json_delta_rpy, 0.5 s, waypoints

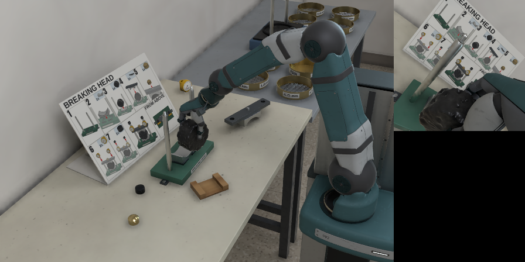R -60 -512 148, 1 0 -100, -28 -96 0, 44, tips 16 17 125, 21 75 125, 4 76 125. Base. Camera 1068 116 1013, -73 -40 -56, -45 89 -5

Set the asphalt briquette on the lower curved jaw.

{"arm": {"position": {"x": -15.7, "y": -51.5, "z": -18.3}, "rotation": {"roll": 2.8, "pitch": 9.5, "yaw": 14.2}, "grip": 0.30, "thumb": {"thumb_x": 3.7, "thumb_y": 39.2, "thumb_z": -13.2}, "index": {"index_x": -0.7, "index_y": -25.6, "index_z": -7.8}, "middle": {"middle_x": -0.1, "middle_y": -14.3, "middle_z": -4.3}}}
